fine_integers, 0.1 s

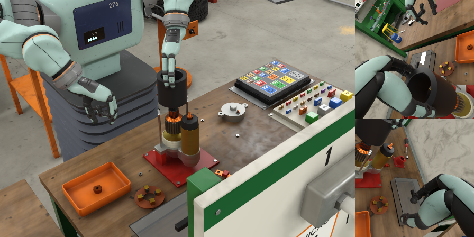R 447 -217 252, 0 0 -100, 76 65 0, 14, tips 12 21 105, 13 58 105, 5 37 62. L 417 -1 271, 2 1 -100, -71 70 0, 69, tips 13 -1 105, 18 -82 105, 3 -83 105. Base. Camera 1133 -520 795, -64 48 -60, 62 79 -3
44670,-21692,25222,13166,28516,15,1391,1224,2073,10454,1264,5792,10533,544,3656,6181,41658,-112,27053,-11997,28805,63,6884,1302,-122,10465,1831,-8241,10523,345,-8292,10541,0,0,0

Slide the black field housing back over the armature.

44643,-21731,25218,13170,28513,15,1455,1236,2111,10458,1258,5781,10534,539,3691,6118,41678,-127,27091,-11996,28794,39,5388,1505,-3920,9846,1699,-5729,10534,397,-6955,10516,3,8,0
